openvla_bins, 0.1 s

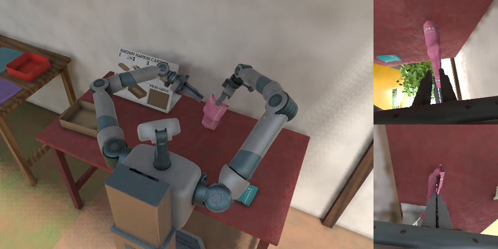R 168 -116 1741, -40 52 75, -41 63 -66, 2. L 75 -143 1777, 80 59 9, 40 -64 65, 18. Base. Camera 2158, 2 -71 -70

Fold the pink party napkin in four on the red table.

129 130 125 124 134 122 9 125 126 128 128 128 128 40 128 128 128
